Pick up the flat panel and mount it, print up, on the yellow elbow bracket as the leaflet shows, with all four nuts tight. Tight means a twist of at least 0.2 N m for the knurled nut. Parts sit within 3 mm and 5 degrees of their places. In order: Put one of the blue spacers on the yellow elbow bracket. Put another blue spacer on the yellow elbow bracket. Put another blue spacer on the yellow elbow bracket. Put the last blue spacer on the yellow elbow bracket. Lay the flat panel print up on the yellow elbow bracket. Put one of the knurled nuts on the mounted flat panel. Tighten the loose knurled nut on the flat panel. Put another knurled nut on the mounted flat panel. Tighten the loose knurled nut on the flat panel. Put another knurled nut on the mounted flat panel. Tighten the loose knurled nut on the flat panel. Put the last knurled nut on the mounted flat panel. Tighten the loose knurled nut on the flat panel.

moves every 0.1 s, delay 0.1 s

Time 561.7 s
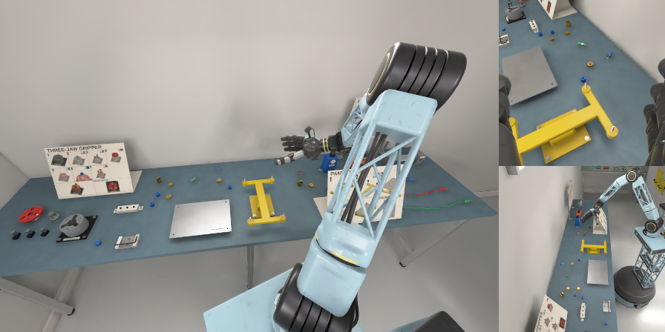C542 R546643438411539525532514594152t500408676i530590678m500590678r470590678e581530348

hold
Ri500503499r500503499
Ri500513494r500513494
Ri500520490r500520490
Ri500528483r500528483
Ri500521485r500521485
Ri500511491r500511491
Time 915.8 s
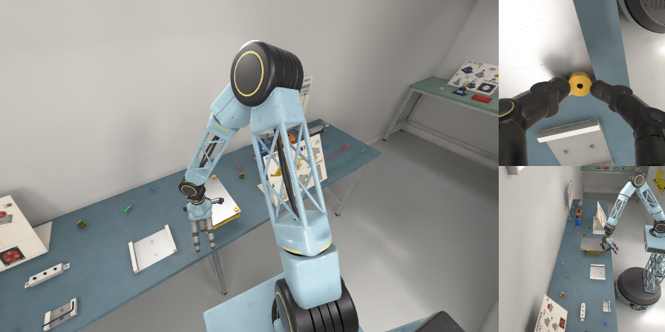C542 R453698375500600500516500401021t500475675i530619662m500519677r470620661e514531357

R500499499499549500500t500512496i500492506m500487495r500492506
R501499499499555499500i500492505r500492505
R501499499499558499500i500492505r500492505
R501499499500559499500i500492505r500492505
R501499499500559500500i500492505r500492505
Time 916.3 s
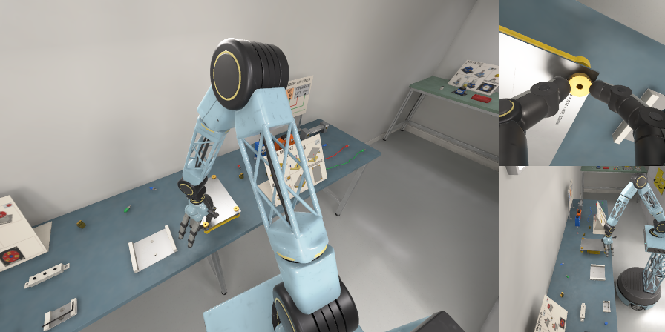C542 R453697375500600500424500435020t500475675i530606671m500519677r470606671e503527347

R501500498500558500500i500492505m500487496r500493504
R501500498500558499500
R500499498500558499500
R500499498500559500500i500499500m500486495r500498501
R500500498500559500500
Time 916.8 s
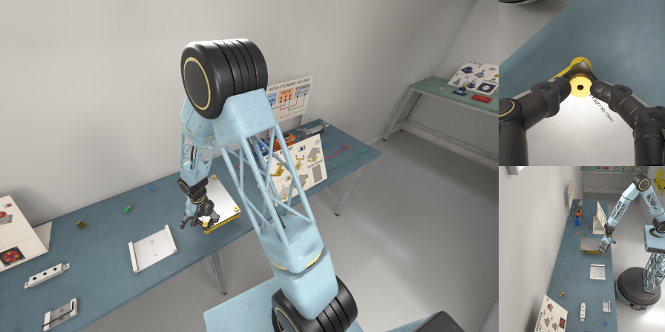C542 R453697376500600500406500534020t500476675i530598676m500519677r470599675e492526338

R500500498499558500500
R499500498499558500500i500498501r500498500
R500500498500558500500
R499500498500558499500t500510497i500497501r500498501
R499500499500559499500
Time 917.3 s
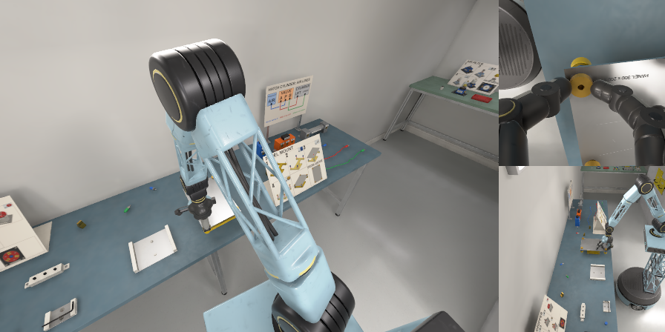C542 R454697376500600500482500598020t500477675i530596676m500520677r470596675e482526329

R499500499500559500500
R500500499500558500500
R500500499500558499500
R500500500500558499500
R500500500501557500500
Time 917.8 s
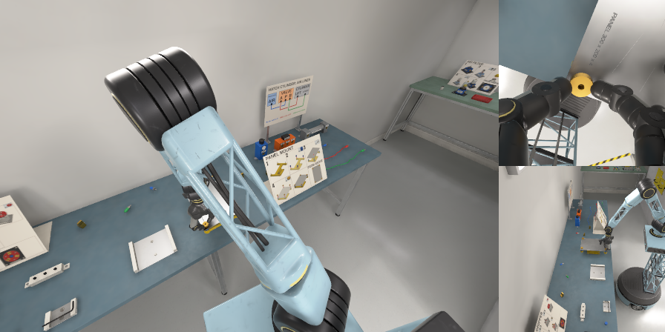C542 R454697375500600499569500572020t500477675i530594676m500520677r470595676e474528322

R500500500501556500500
R501500500500555499500e474511477
R501500500500553499500
R501500500501546499500
R501500501501537500500
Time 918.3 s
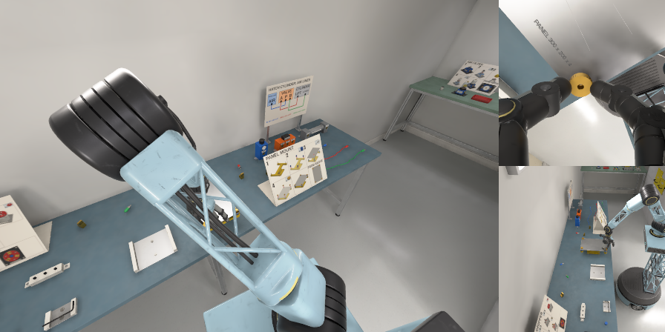C542 R454697375500600500598500482020t500476676i530595676m500519677r470595676e463532311

R502501501500524500500
hold
R502500501500502499500
hold
hold
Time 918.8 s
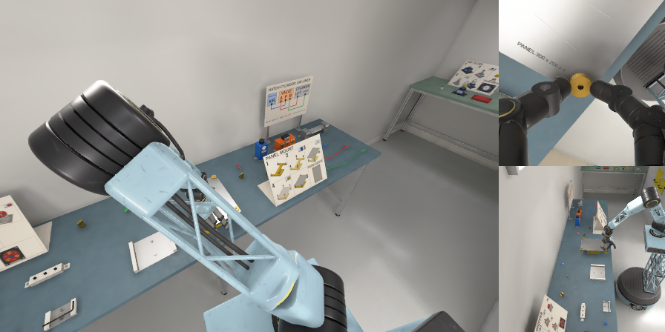C542 R453697375500600500589500454020t500476676i530595676m500519677r470595676e458535307

R502500501500499500500m500487495
R502500501500498500500t500505498m500494498
R502500501500496500500t500499500m500499500
R502500501500488500500m500501500
R502500501500478500500
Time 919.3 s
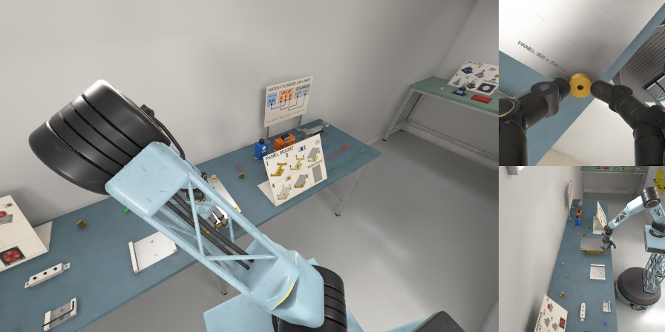C542 R453697375500600500592500460022t500474676i530595676m500520677r470595676e459534307

R501500500500464500500t500499500m500501500
R500501500500453500500t500499500m500502500
R500500500499447500500t500497500m500504500
R500499501499446500500t500497500m500504500
R500499500500446500500m500502500
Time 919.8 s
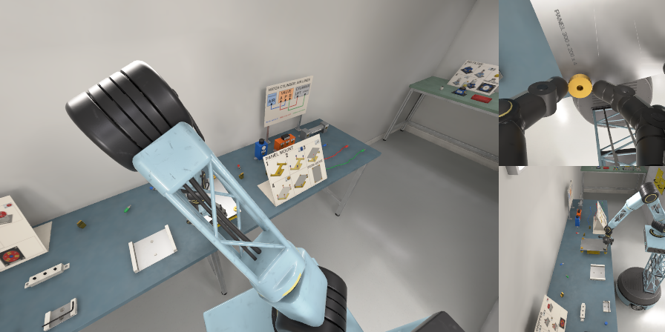C542 R454697375500600500592500539029t500471676i530595676m500524677r470595676e468530316

R499500500500445501500t500499499i500515492m500502500r500514492
R499500500499443501500t500501500i500517491r500517490
R500499501499442500500i500517490m500502501r500518489
R500499500500442500500t500501500i500516489r500516489e519495516
R499500499500442501500t500499500i500513490r500512490
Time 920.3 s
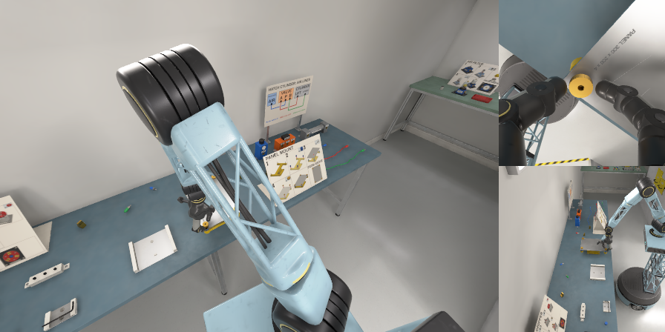C542 R453697375500600500524500597031t500471676i530612667m500526678r470613666e477527324

R499500500499441501500t500499500i500509493r500508493
R500500501499441500500i500504497
R499499500500441500500i500504496r500503497
R499499499500442500500i500502498r500503497
R500499499500442501500r500503497
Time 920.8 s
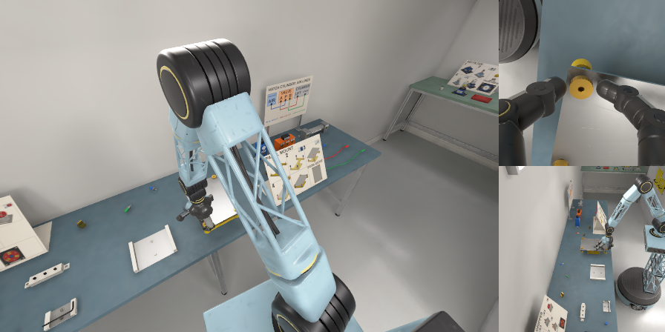C542 R453697375500600500419500559033t500471676i530624657m500527678r470619662e489526335

R500500500499442501500r500503497
R500500499500441500500r500507494
R500500499500441500500r500507494e517502516
R500500499500442500500r500508493
R500500500500442500500r500503497
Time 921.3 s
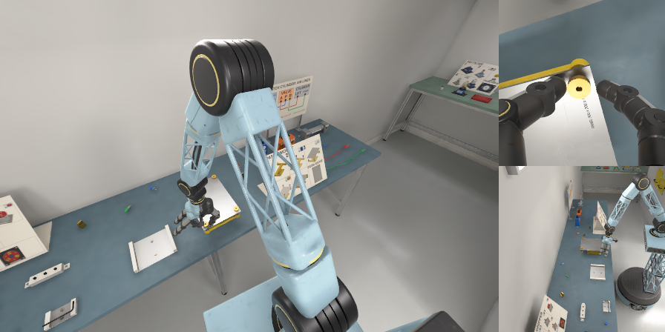C542 R453697375500600500405500467033t500470676i530625657m500527678r470623658e497526342

R500500500500442500500
R500500499499443501500
R501500499499444501500
R501500500500444500500
R500500500500449500500
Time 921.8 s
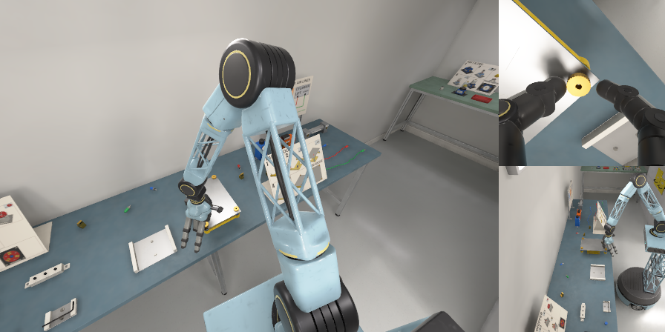C542 R453697375500600500481500402033t500470676i530625657m500527678r470625657e508529352

R500500500500459501500
R501500500500472501500
R501500499500486500500
R499500499
hold
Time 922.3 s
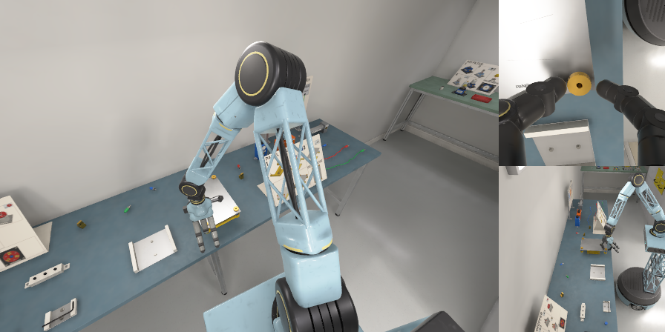C542 R453698375500600500535500406033t500470676i530625657m500527678r470625657e516532359

hold
R501500501t500503500m500496500
R501500502500501500500t500505500m500494500
R501500501500502500500t500505500m500494500
R501500500500503500500t500505500m500494500
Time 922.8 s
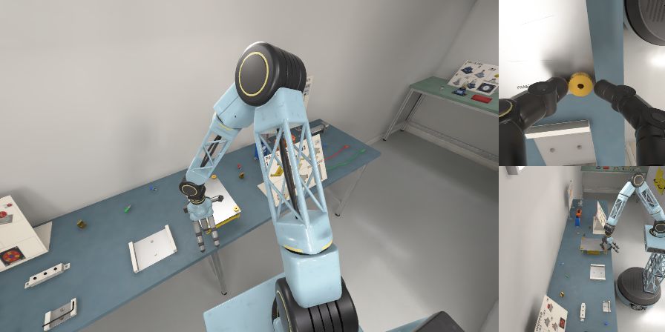C542 R454698375500600500534500406026t500473676i530625657m500523678r470625657e516532359

R500500500500505500500t500505500m500494500
R500500500500508500500t500501500m500498499
R500500500500516500500t500509497i500497503m500485494r500496503
R500500500500525500500t500518493i500493506m500472487r500493506
R500500500500539500500t500524489i500493506m500464481r500493506
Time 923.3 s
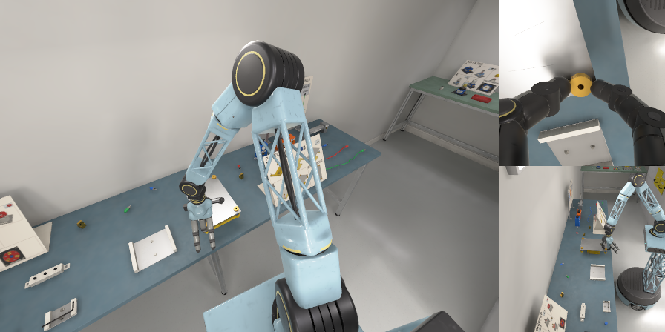C542 R454698375500600500510500401019t500476676i530622659m500519678r470621659e513531356

R500500500500550500500t500523490i500492506m500465482r500492506
R500500500500555500500t500523490i500492506m500465482r500492506
R500500500500556499500i500492506r500492506
R500500500499556499500i500492505r500492505
R500500500499556500500i500492505r500492505
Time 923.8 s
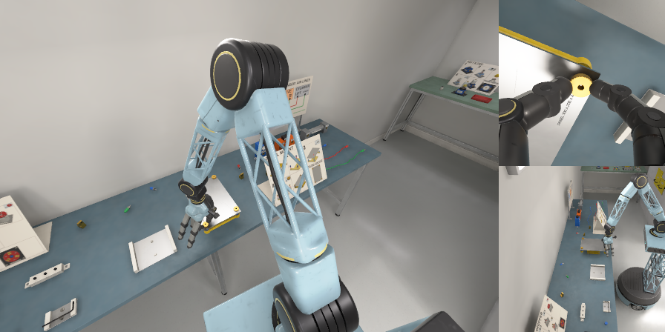C542 R453698375500600500431500427018t500477675i530611668m500519678r470611668e505528349

R501500500500556500500i500493504r500492505
R501500500500556500500i500492504r500492505
R500500500500556499500m500464482r500493504
R501500500500556499500i500494503
R501500500500556500500i500494503
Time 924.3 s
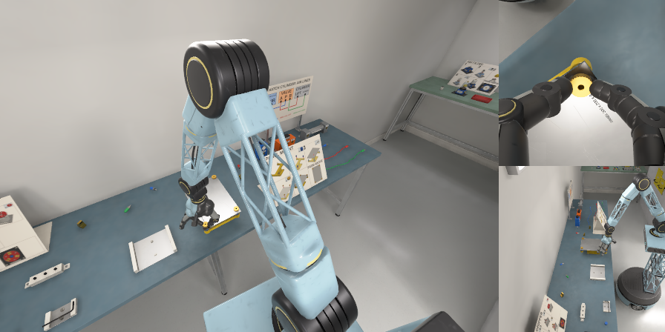C542 R453698376500600500405500530018t500477675i530599674m500519678r470599675e493526338

R501500500500556500500
R501500500500556500500
R501501500500555499500
R501501500500555499500e477502480
R501501500500556500500
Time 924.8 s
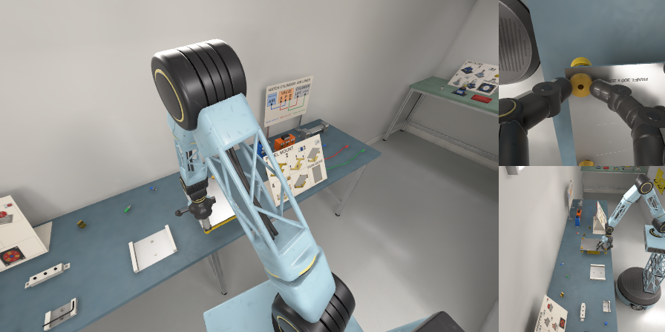C542 R454698376500600499475501597018t500477675i530595676m500519678r470598675e483526330

R501501500501556500500
R501501501501556499500
R501501500500556499500
R502501501500556500500
R502501501501556500500
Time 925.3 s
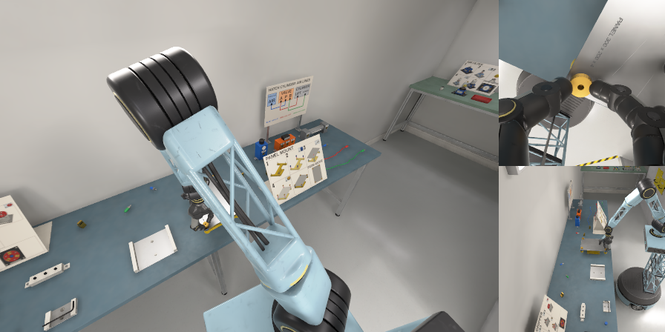C542 R454697376499600499570501572018t500477675i530595676m500518678r470598675e473528321

R502501501501556499500
R501501500500555499500
R502502501500553499500
R502502501501547499500
R502502501501539499500
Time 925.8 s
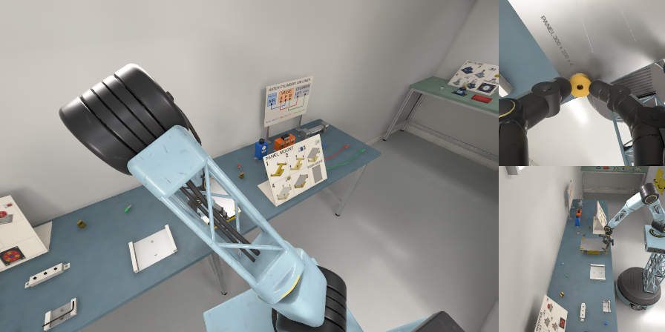C542 R453697375499600499600501493018t500476675i530595676m500518678r470598675e464532313

R502502501500529499500
R503502502500521499500
R503502504500512499500
R504503504500505499500
R504503505t500524490m500467483r500498500
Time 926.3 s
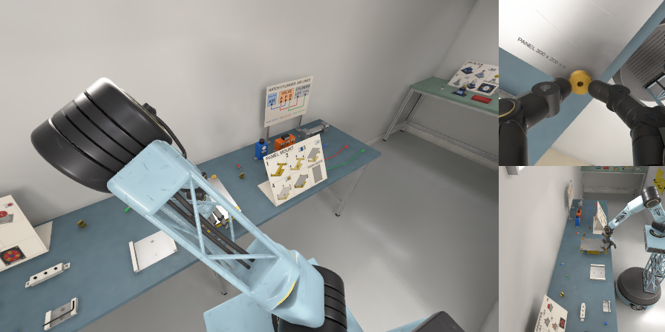C542 R453697375499600499589500455017t500476675i530595676m500517677r470598675e459534307

hold
Rt500519493m500472487r500499500
R503503503t500507498m500489496r500501500
R502503502t500499500m500499500r500502500
R502503502500499499500m500501500
R502503502500497499500t500499500
R502502501500489500500
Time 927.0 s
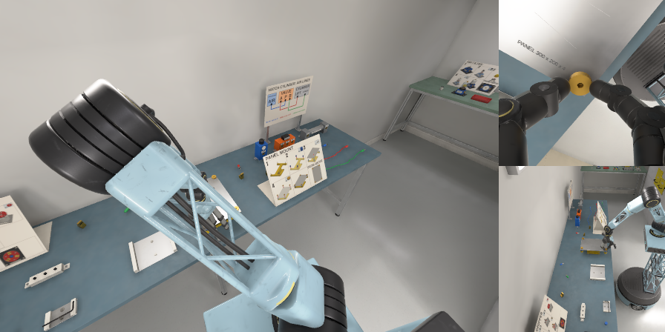C542 R453697375500600500589500455022t500474676i530595676m500520678r470598675e458535307

R502501500500480500500t500498500m500501500
R502501500500473500500t500495500i500509496m500506500r500507496
R500501500500469500500t500495500i500517491m500508500r500515491
R499500500500468500500t500495500i500521487m500506500r500516490e510495509
R500499501500468500500t500499500i500518487m500502500r500515490
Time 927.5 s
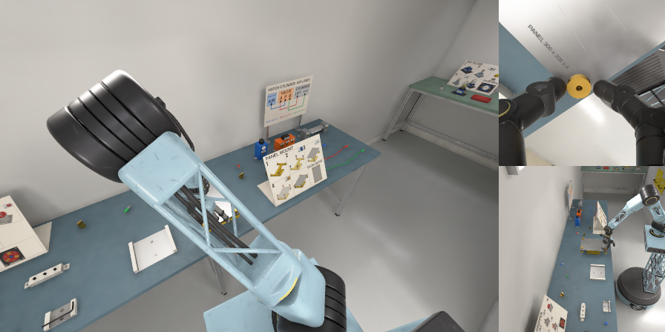C542 R454698375500600500599500489031t500470676i530603673m500525678r470605672e462533311

R500499500500469500500t500501500i500512491r500512490
R500500500499472500500t500503500i500508493r500509492
R500500500499482500500i500505496r500506495
R500500500500493500500
Ri500504496r500501499
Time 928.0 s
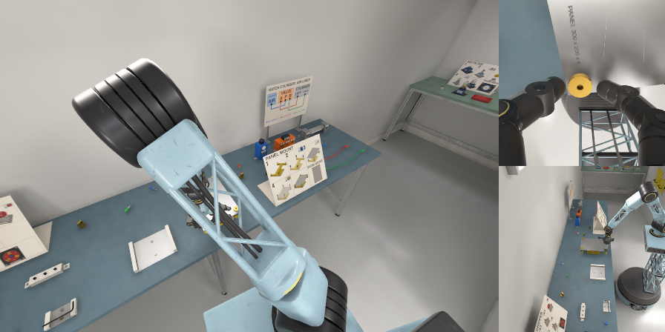C542 R453698375500600500592500539033t500470676i530622660m500527678r470624657e467530315

Ri500502498
Rt500501500m500498500
Rt500505500m500495500
R501500501m500495500r500504496
Rt500505500m500495500
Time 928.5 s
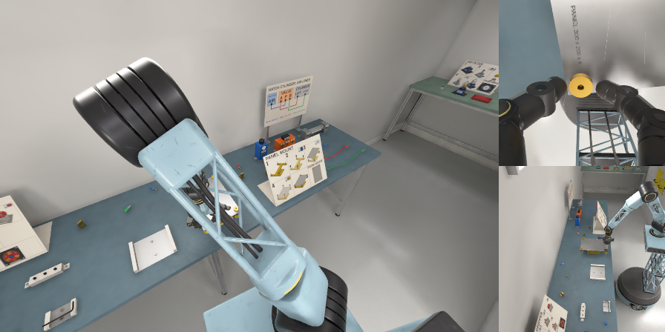C542 R453698375500600500592500539030t500472676i530622659m500525678r470620661e467530315

Rt500500499m500495500
Rt500500499m500495500
Rt500504499m500496499
R500500500t500514496i500499500m500483493r500502498
Rt500522492i500496504m500472486r500498502
Rt500522492i500493506m500471486r500494504
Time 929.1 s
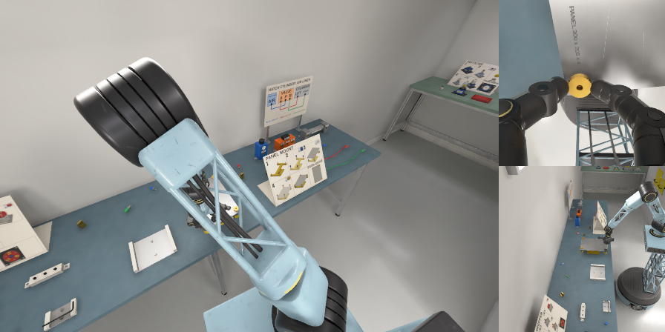C542 R454698375500600500592500539021t500475676i530620661m500519678r470619662e467530316

Rt500519493i500493505m500474488r500493505
Rt500521492i500493505m500471486r500493505
Rt500523491i500493505m500468484r500492505
R500499501500501500500t500524490i500493505m500466483r500492505
R501499501500502500500r500493504
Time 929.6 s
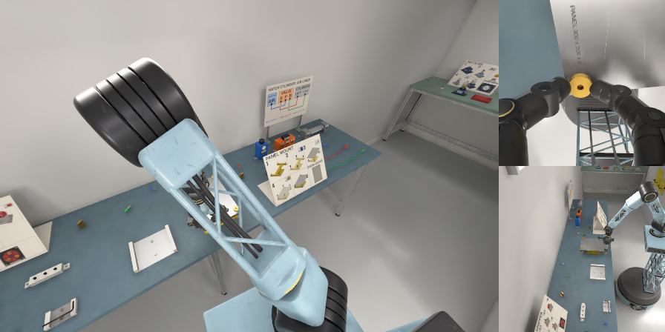C542 R454698375500600500592500539020t500476675i530610669m500519678r470608670e467530316

R501499501500503500500i500498501r500493504
R501499501500504500500i500501499
R500499500500507500500r500495502
R501499500500510500500i500498501
R501500500500510500500i500496502r500497501
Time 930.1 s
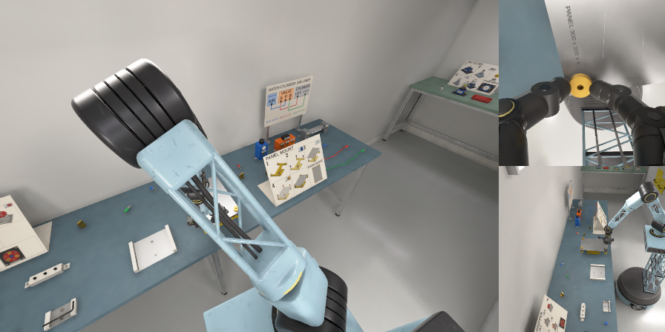C542 R454698375500600500595500530019t500476675i530607671m500518678r470599675e466531315

R501500501500509500500r500496501
R501500501500509500500i500496502
R501500500500510500500i500496502r500498501
R501500500501508500500
Ri500496502
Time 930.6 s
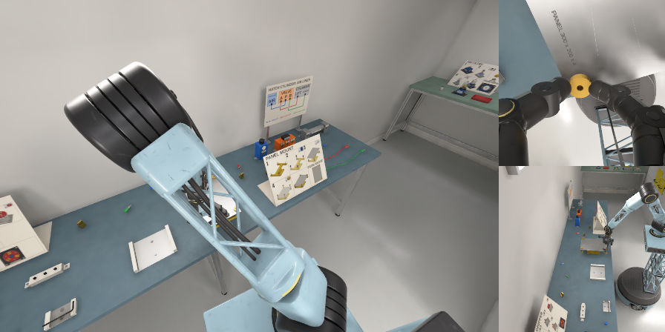C542 R454698375500600500599500514018t500476675i530601674m500518677r470594676e465531313

R501500500500501500500
hold
hold
R501500500500505500500
R501500500500510500500
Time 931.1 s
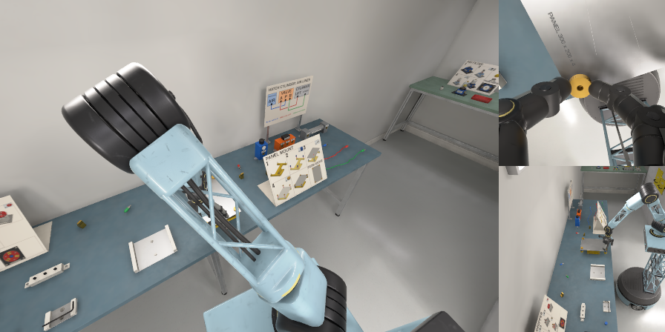C542 R454698375500600500599500512018t500476675i530598675m500518677r470594676e465531313

R501500500500509500500
R501500500500506500500
R501500500500507499500
R501500500500509499500
R500500500500508500500
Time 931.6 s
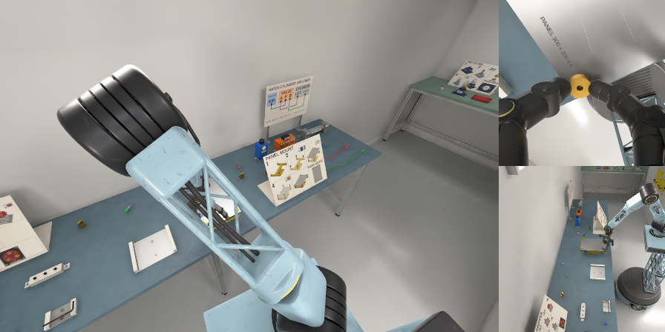C542 R454698375500600500600500500018t500476675i530598675m500518677r470594676e463532312

R501500500500504500500
hold
hold
Rt500513496i500499500m500481492
Rt500501500i500499500m500498500
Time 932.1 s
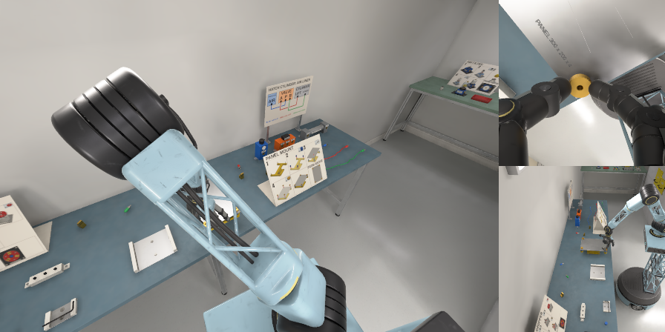C542 R454698375500600500600500494018t500476675i530598675m500518677r470594676e463532311

Rt500499500i500501500m500501500
Ri500501500
Rt500500499m500500499
Rt500500499m500501500
Rt500496500m500504500
Rt500491500i500513492m500512500r500515492
Rt500486500i500516490m500513500r500520489
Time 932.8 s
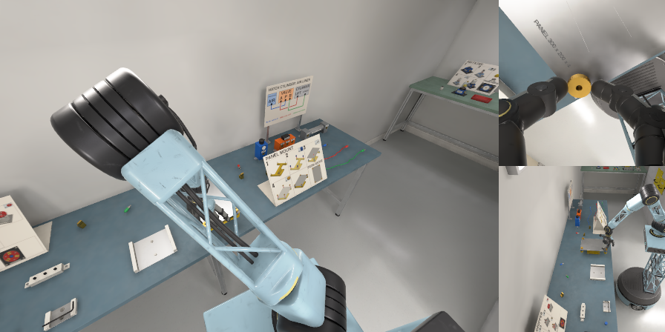C542 R454698375500600500600500493027t500471675i530598675m500522678r470595676e462532311

Rt500487500i500516490m500513500r500522486
Rt500489500i500515489m500512500r500515489
Rt500490500i500511491m500512500r500511492
Rt500489500i500508493m500512500r500507495
Rt500489500m500511500
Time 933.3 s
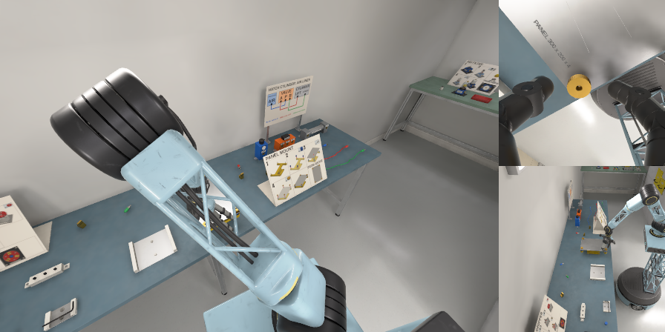C542 R454698375500600500600500493063t500455676i530621660m500542678r470622659e462532311

Rt500493500r500501499
R500500500t500497500
Rr500502498
hold
Rr500503497
hold
R500494500
R500482501
